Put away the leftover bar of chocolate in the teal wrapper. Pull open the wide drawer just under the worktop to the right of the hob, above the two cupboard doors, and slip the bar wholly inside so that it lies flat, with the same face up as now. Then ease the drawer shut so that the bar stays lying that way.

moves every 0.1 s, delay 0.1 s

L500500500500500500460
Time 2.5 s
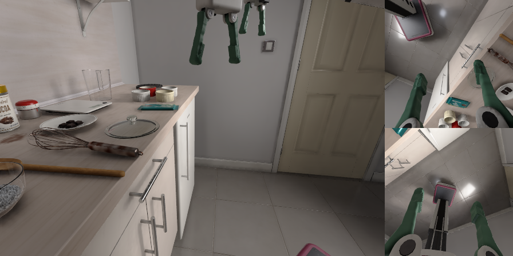C522 R558482444500600500581500559100e613446429 L514505356500600500419500441100e527460295

L498505500500502502460
L494513499500504504460
L489522498500508507500
L485530497501511510460
L483535496501512511460
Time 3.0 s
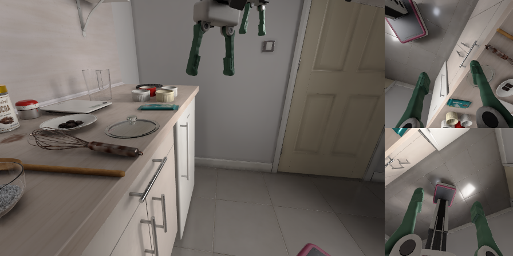C522 R558482444500600500581500559100e613445429 L510514355490600501413492451079e527466293

L483536495501513512460
R501500500 L484535493502513513466
L485534492503513513500
L487533491503513513500
L488532490503512514500
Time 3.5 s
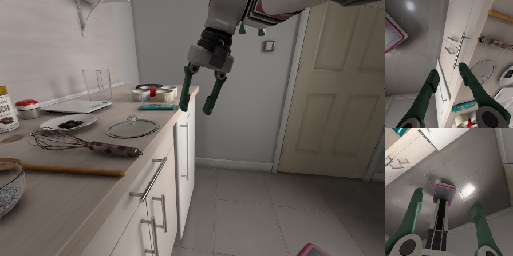C522 R558482444500600500581500559100e613446429 L501534351469595508408472472036e534485286

L488531489503512514500
L489530488502511514500
L490529489502511514500
L491528489502511514500
L490528490501510515500
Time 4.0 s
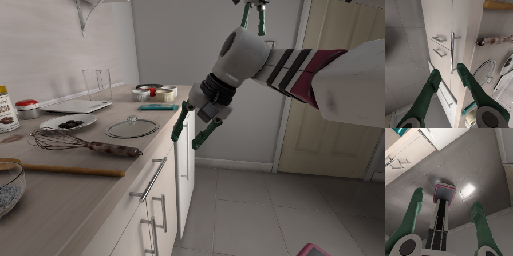C522 R558482444500600500581500559100e613446429 L496550344449584520414450491036e553508279

L490528491501510516500
L488528493500510516500
L486528495499509516500
L485525497499508514500
L486520499499507512500
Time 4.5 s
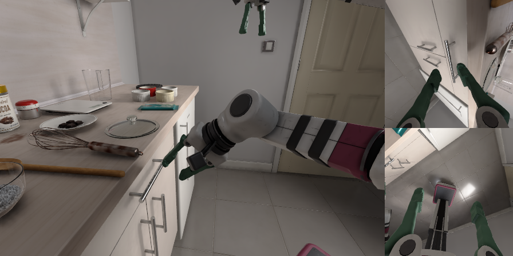C522 R558482444500600500581500559100e613446429 L489565340432567529431428506036e570522282

L490513500499505508500
hold
hold
hold
L499501501
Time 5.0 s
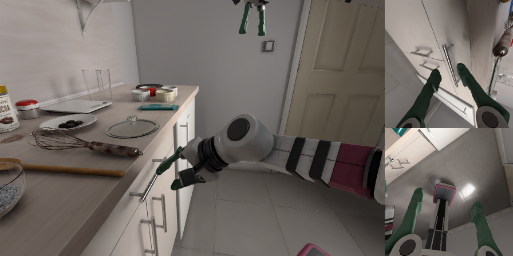C522 R558482444500600500581500559100e613446429 L486568340429563532437423510036e571524284

L494506504
L487512508
L480518512
L476522514
L477522513
